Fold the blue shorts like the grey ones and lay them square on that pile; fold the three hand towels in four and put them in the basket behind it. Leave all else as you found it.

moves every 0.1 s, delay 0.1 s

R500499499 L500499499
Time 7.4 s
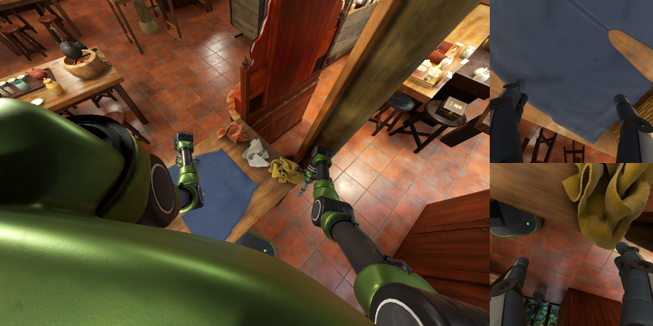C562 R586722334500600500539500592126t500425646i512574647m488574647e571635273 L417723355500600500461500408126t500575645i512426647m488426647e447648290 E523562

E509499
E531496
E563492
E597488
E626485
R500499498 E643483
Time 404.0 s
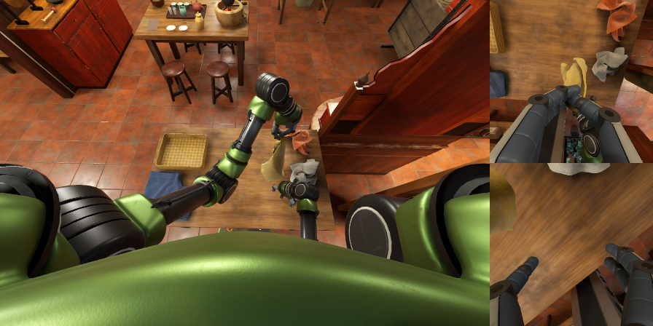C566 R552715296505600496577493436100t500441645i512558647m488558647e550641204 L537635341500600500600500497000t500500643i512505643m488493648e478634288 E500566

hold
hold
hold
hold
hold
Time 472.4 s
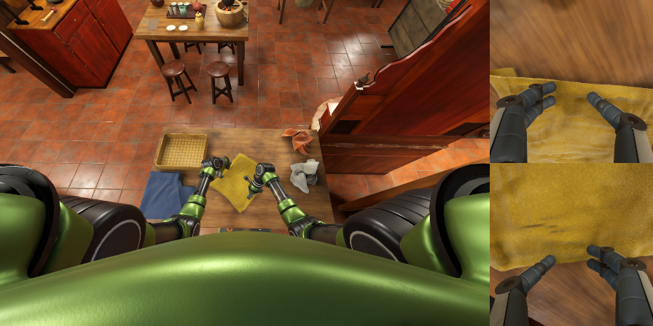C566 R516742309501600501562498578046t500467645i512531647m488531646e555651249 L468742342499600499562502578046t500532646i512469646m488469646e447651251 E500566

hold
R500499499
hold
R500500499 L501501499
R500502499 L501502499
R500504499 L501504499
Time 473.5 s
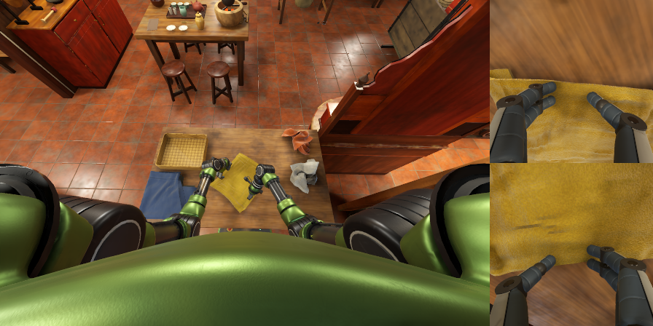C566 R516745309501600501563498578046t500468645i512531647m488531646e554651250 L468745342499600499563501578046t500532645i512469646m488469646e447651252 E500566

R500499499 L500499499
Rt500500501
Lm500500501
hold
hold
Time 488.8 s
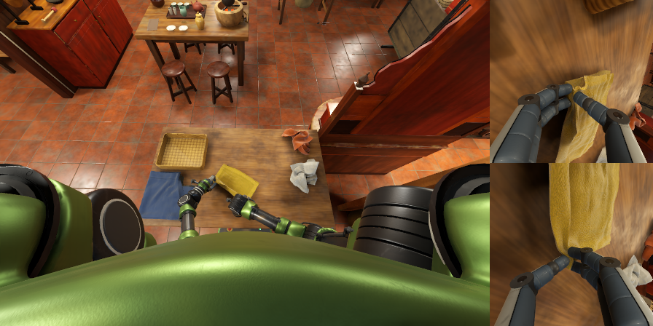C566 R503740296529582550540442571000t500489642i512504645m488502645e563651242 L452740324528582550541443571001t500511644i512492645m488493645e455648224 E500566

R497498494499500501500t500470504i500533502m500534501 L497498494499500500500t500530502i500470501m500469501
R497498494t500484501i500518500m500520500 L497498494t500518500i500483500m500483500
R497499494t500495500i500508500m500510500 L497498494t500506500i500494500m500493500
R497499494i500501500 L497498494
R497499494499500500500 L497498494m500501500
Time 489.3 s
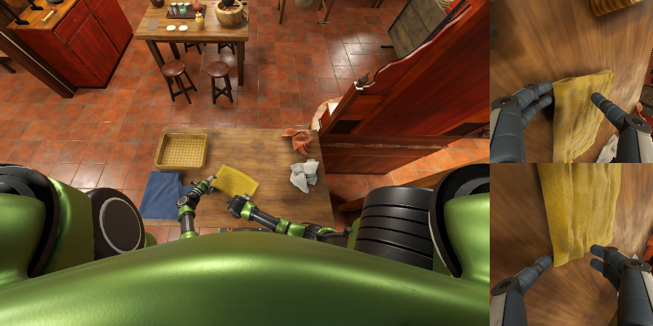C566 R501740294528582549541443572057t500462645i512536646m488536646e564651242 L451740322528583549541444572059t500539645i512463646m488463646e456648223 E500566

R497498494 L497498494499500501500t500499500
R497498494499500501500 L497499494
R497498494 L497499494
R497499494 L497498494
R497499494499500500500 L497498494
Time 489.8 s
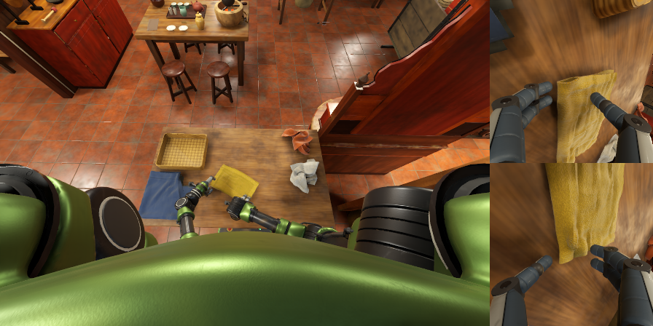C566 R500739291527583548541444572057t500462645i512536647m488536646e564651242 L449739320528583548541444572057t500537645i512464647m488464646e459647222 E500566

R497499494 L497498494
R497499493 L497499494499499500500
R498499494 L498499495
R499499496500500501500
L500499498
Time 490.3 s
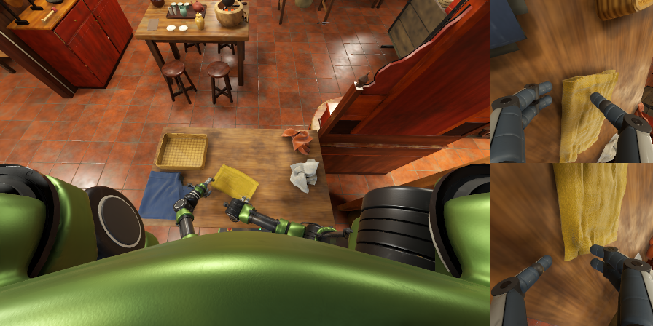C566 R499739289527583548541445573057t500462645i512536647m488536646e564651242 L448739318527584548541445573057t500537645i512464647m488464646e460647221 E500566

hold
hold
R501492502497501501500 L502492502497501503500
R501484504495501503500 L505485506493502505500
R500474507491503505500 L510474514488504508500
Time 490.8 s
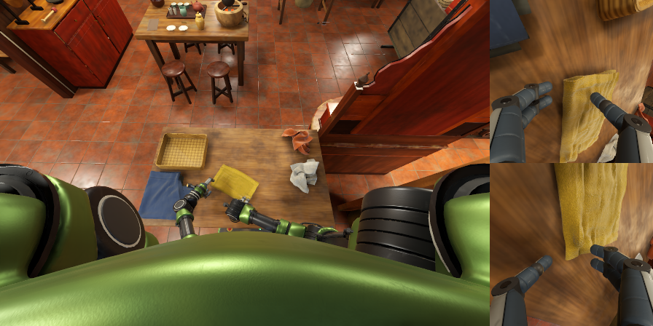C566 R499738289527585546542447573057t500462645i512536647m488536646e565651241 L448738318526585546542447574057t500537645i512464647m488464646e460647219 E500566

R499469509490504506500 L515468520486505509500
R496472509490509507500 L518470523488509509500
R493479508492514507500 L518477522491514509500
R491486506494519507500 L518485520493518508500
R489489506494521507500 L518489519494521507500
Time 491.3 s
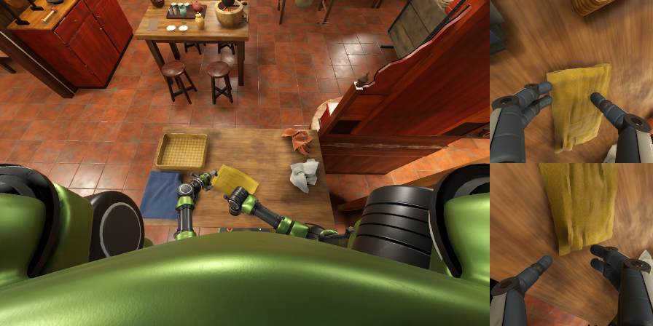C566 R497728292523592532555461574057t500462645i512536647m488536646e564651240 L454728325520594529557465575057t500537645i512464647m488464646e452648220 E500566

R489491505495522507500 L520491520495522506500
R488491505495522507500 L521491521495522506500
R488493505495522508500 L522492521495522506500
R488493506495522508500 L523492520495522507500
R488494506495523508500 L523494519495523507500
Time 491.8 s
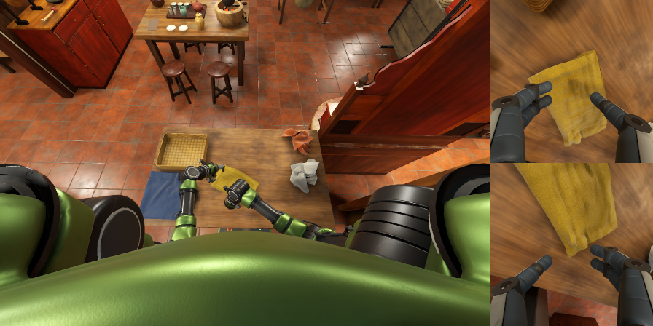C566 R493724293521596519577471558057t500462645i512536647m488536646e562651241 L462724332517597517578476558057t500537645i512464647m488464646e448650230 E500566

R487495506495523507500 L523495518495523507500
R487497507495522507500 L523497516495523506500
R488499508495522507500 L523498513495522506500
R488502509497522507500 L523501510497523505500
R488504509499523506500 L522503506498523504500
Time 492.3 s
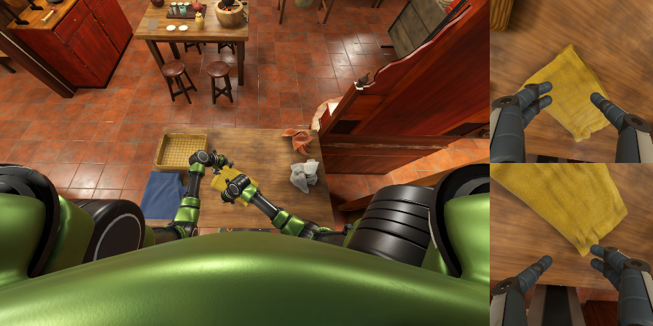C566 R487723296515599506593483532057t500462645i512536647m488536646e560651242 L471723339511599505594488531057t500537645i512464647m488464646e446651247 E500566

R488506509500523505500 L522506503500524503500
R489508510501524505500 L521508500500524503500
R489510511501524505500 L521510498501524503500
R489512512501524505500 L521511497500523503500
R489512512501523505500 L520512495500523503500
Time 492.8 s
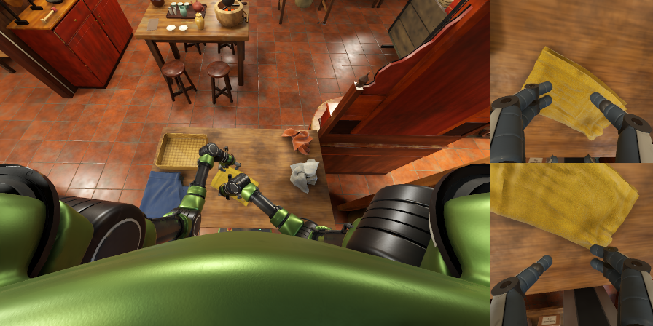C566 R482726300509600501600491499057t500462645i512536647m488536646e558651243 L480726341506600501600494498057t500537645i512464647m488464646e448650258 E500566

R489513513501523505500 L521512495500523503500
R489513513501523505500 L520513493500524503500
R490513512501523504500 L520513494501523503500
R492511510501520504500 L517511494501520503500
R493509508501516503500 L513509495500516502500
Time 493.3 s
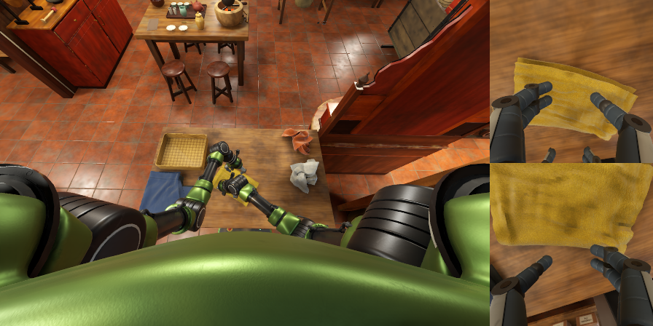C566 R478731306502600499594498466057t500462645i512536647m488536646e556651246 L488731339502600500594498465057t500537645i512464647m488464646e451649266 E500566

L508505496
hold
hold
hold
R501505500 L500504500500500501500
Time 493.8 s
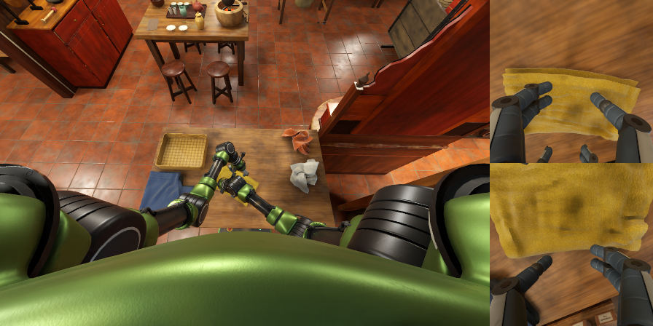C566 R476734308500600500588500453057t500462645i512536647m488536646e554651247 L491734338500600500588500452057t500537645i512464647m488464646e453648269 E500566

R502510501501501499500 L501509500
R503515502501501498500 L502514500499500502500
R503516502502501498500 L502515500
R502516502502500498500 L502515499499500502500
R502514502502500498500 L501514499
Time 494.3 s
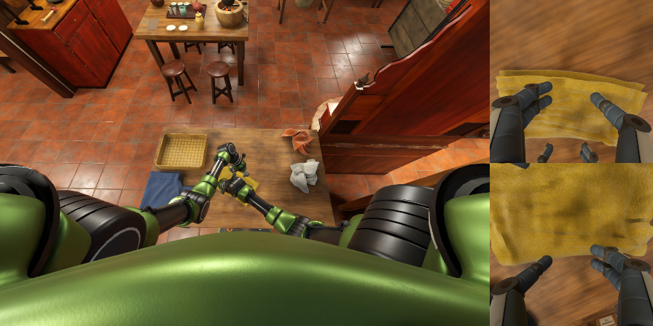C566 R477738309502600501588499452057t500462645i512536647m488536646e553651248 L491738338498600499588501452057t500537645i512464647m488464646e454647271 E500566

R501510501 L501510499
hold
hold
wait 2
R500500500 L500500499
R500502500 L501502499
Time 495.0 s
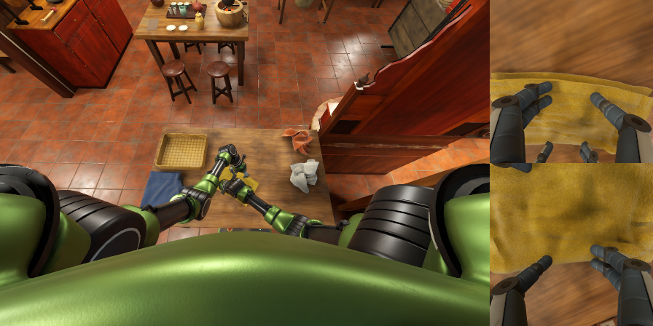C566 R477742310503600503588499452057t500462645i512536647m488536646e551651249 L492742338497600498588502452057t500537645i512464647m488464646e455646274 E500566

R500503500 L501503499
R500504499 L501504499
R500504499 L500504500
R500505499 L500505500
R500505499 L500505499499499501500
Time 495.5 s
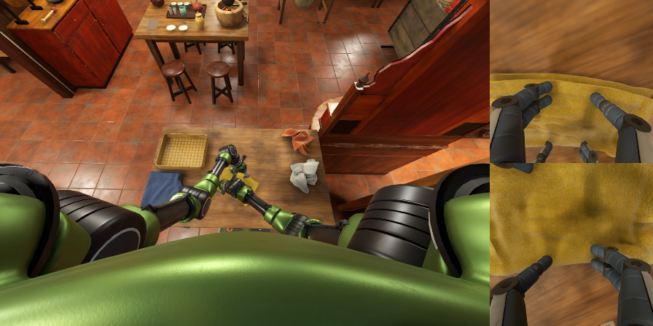C566 R477743310503600502588498452057t500462645i512536647m488536646e551651249 L492743338497600498588502452057t500537645i512464647m488464646e455646275 E500566

R500505499 L500505499
R500504499 L500505499
R500499499 L500499499500500500500
hold
Rm500499500 Li500501500
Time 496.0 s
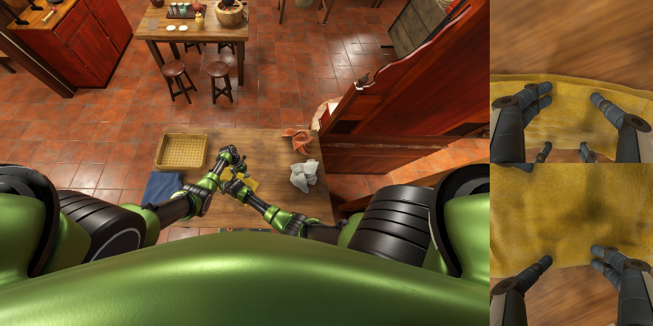C566 R477744310503600503588499452056t500463645i512536647m488537646e550651250 L492744339496600498588502453056t500537645i512464646m488464646e456645277 E500566

Rt500500501 Lt500500501
Ri500499500m500499501
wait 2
R501501499m500499500 L500501499
R500502499t500501500
L500502499
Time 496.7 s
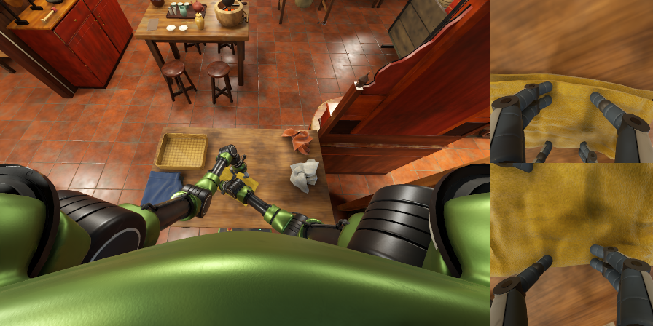C566 R477744310503600503588499452056t500463646i512536647m488536647e550651250 L492744339497600498588502453056t500537646i512464646m488464646e456645276 E500566

R500502499
hold
hold
Rt500500499 Lt500499500i500501501
Lm500501501
hold
Rm500500499 Lt500500499i500501500
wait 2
Rt500505500i500495500m500495500 Lt500495500i500506500m500506500
R501502499
hold
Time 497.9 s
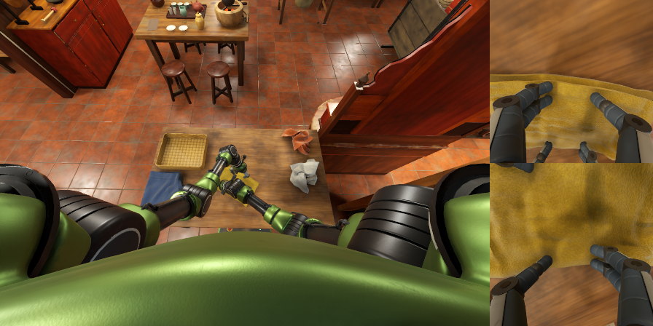C566 R477744310503600503588499452055t500463645i512536647m488536646e550651250 L492744339497600498588502453055t500537645i512464647m488465647e456645277 E500566

Rt500504500i500495500m500496500 L500502498t500495500i500506499m500506499
Rt500504500i500495500m500496500 Li500506499m500506499
Rt500504500i500495500m500496500 Lt500496501m500506500
R500503499t500504500i500495500m500496500 Lt500496500i500505500m500505500
Rt500504500i500495500m500496500 Lt500495500m500505500
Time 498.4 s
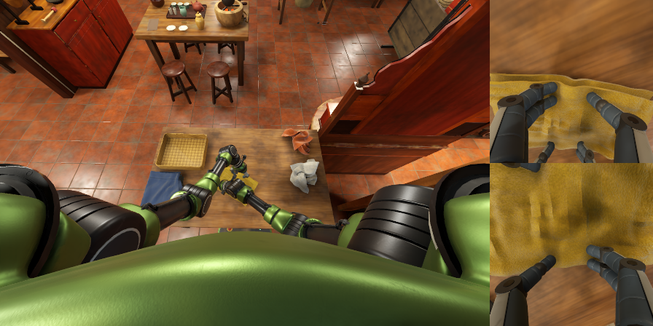C566 R477744310503600503588499452044t500469645i512529647m488530646e550651250 L492744339497600498588502453042t500531645i512472646m488472647e456645277 E500566

R500502499t500504500i500495500m500496500 Lt500495500i500504501m500506500
R501502499t500504500i500495500 Lt500495500i500504500
Rt500504500i500495500m500496500 Lt500495500i500504500m500506500
Rt500504501i500495500m500496501 Lt500495500i500505500m500506500
Rt500504501i500495500 Lt500495500m500506499
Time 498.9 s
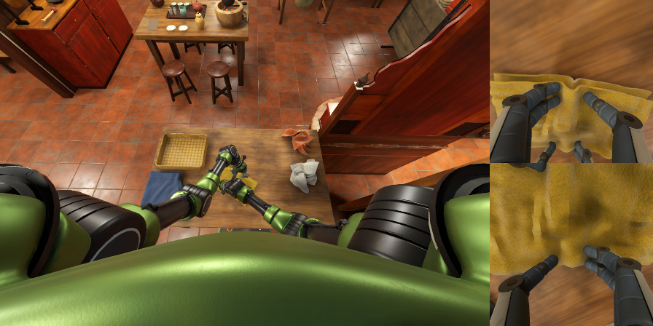C566 R477744310503600503588499452036t500472645i512525647m488526646e550651250 L492744339497600498588502453031t500526645i512476646m488477647e456645277 E500566

Rt500504500i500495500m500496500 Lt500495500i500504500m500506499
Rt500506500i500495500m500495500 Lt500495500i500505500m500506499
Rt500506500i500494500m500495500 Lt500495500
Ri500494500m500495500 Lt500495500i500504500m500505500
Rt500506500i500494500m500495500 Lt500495500i500504500m500505500
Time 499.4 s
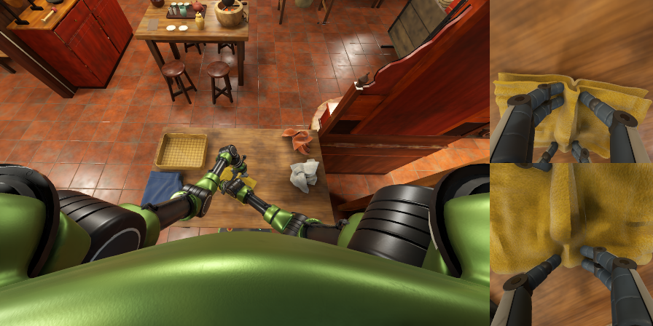C566 R477744310503600503588499452026t500478646i512520647m488521647e550651250 L492744339497600498588502453021t500520646i512482646m488483647e456645277 E500566

Rt500506500i500494500m500495500 Lt500494500i500504500m500505500
R501502498t500506499i500494499m500495500 Lt500494500i500504501m500506500
Rt500507499i500494499m500495500 Lt500499499i500505500m500506499
Rt500507499i500494499m500495500 L499502499i500505500m500507499
Rt500504500m500495500 L499502499i500507499m500507499
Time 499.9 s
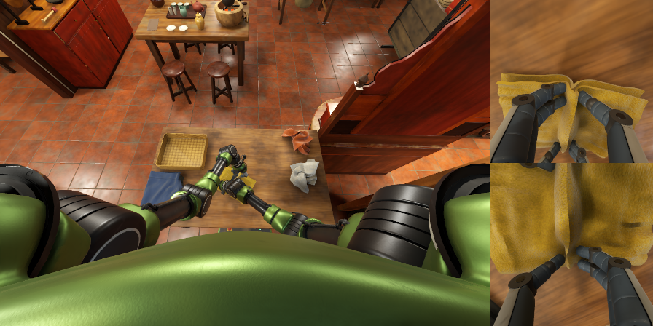C566 R477744310503600503588499452016t500482646i512515647m488516647e550651250 L492744339497600498588502453014t500517646i512485647m488486647e456645277 E500566

R501503499t500500499i500495500m500494500
Ri500494500m500494500 L500501499t500499500i500506500m500507500
Rt500500499m500493499 Lt500499500i500506500m500507499
R500502499i500494500m500493499 Li500506500m500507499
R500502499t500501500i500499499m500493499 Lt500499500i500507500m500504499
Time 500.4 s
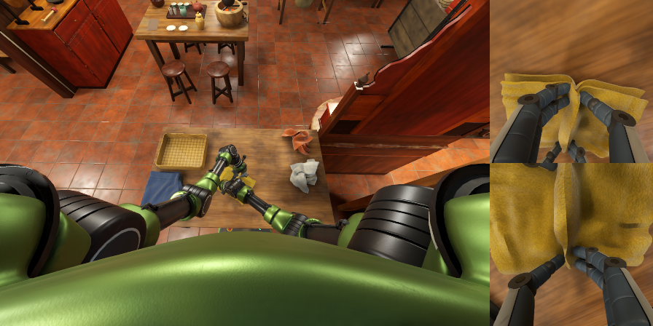C566 R477744310503600503588499452011t500482645i512511647m488511647e550651250 L492744339496600498588502453011t500520646i512491647m488492648e456645277 E500566

Rt500503499i500496498m500496498 Li500507499
Rt500516493i500487494m500487494 Lt500496499i500505498m500505498
Rt500528485i500478489m500478488 Lt500482493i500514493m500515493
Rt500532481i500474486m500474485 Lt500471485i500523487m500524487
Rt500529483m500476486 Lt500466480i500527484m500528483
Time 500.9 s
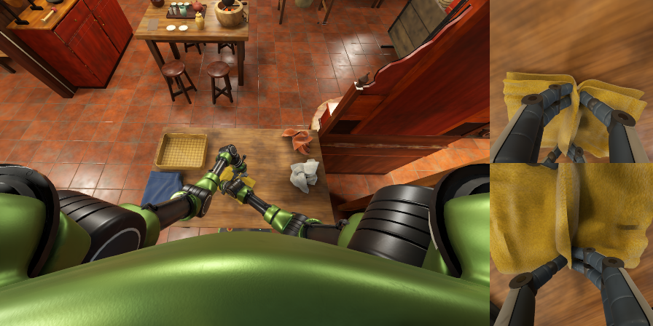C566 R477744310503600503588499452002t500487643i512506645m488507646e550651250 L492744339497600498588502453004t500517645i512495646m488495646e456645277 E500566

Li500525485m500526485
R500502499i500477487 L500502499t500470482
Lt500470483
hold
R500502499
hold
R500503499
hold
R500502499 L500502499
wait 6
L500501499
R500503499
hold
R500502499 L500502499
hold
hold
hold
hold
R500495500500499500500 L501495499
R501487500 L501487499
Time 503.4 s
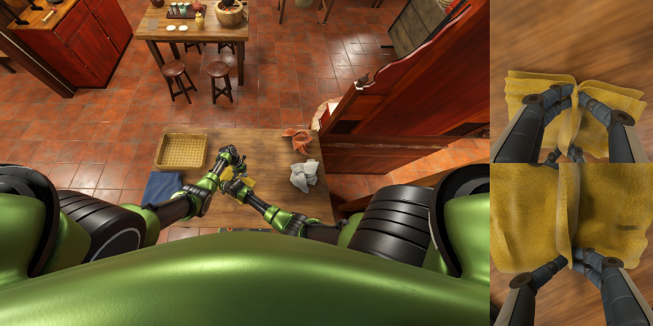C566 R477745310503600503588499452002t500487643i512506645m488506645e550651250 L492744339497600498588502453002t500516644i512496646m488497646e456645277 E500566

R501474501 L501474500500500499500
R502464502500499501500 L502464502
R504458503 L503458504
R506457506500498501500 L504457507499499499500
R510459511500497500500 L506459513499497499500
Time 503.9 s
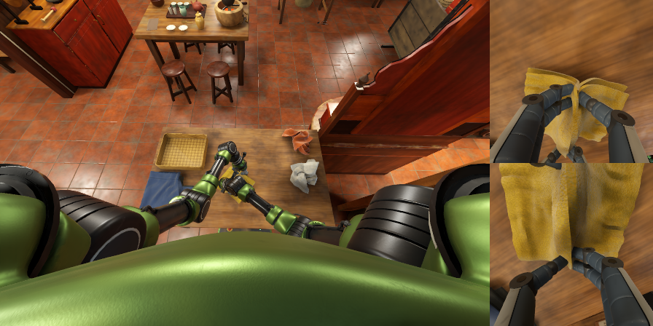C566 R477734310502600503588499453002t500487643i512506645m488506646e554651247 L492734339498600498588501453002t500516644i512496646m488497646e454647271 E500566

R512461515500495499500 L508461518499494498500
R515463520500493498500 L509464523499493498500
R517466522499492498500 L510466525499492498500
R519469524499493498500 L512469528499493498500
R521472526499493498500 L513471530499493499500
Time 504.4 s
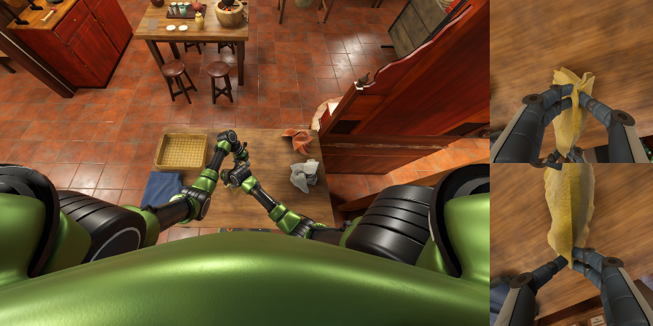C566 R482719317503600503592498460002t500487643i512506645m488506646e555651246 L495719346500600496591498459002t500516644i512497646m488497646e455646275 E500566

R522476528499492498500 L513476532499492499500
R524480531500491498500 L514479534500491498500
R525484532500490497500 L515484535500489497500
R525487533500489497500 L515487536500489497500
R526490534499489497500 L515489536500489498500
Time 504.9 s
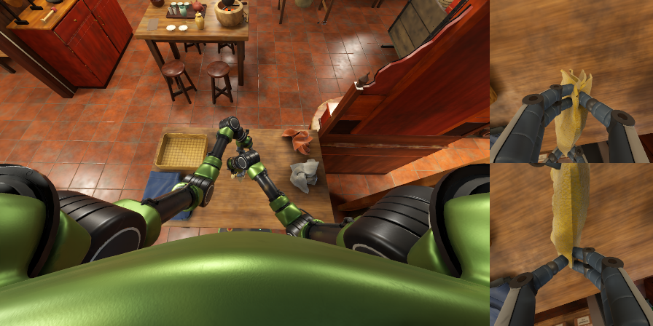C566 R492709329505600502595496471001t500488643i512506645m488506645e553651250 L501709360503600495595496470002t500516644i512497645m488497646e458641286 E500566

R526492534499489497500 L514491536500489498500
R527493534500490497500 L515492536500489498500
R526493534500490498500 L515493536500489497500
R526493534500490498500 L515493537500489497500
R526493533500490498500 L514493536500490498500
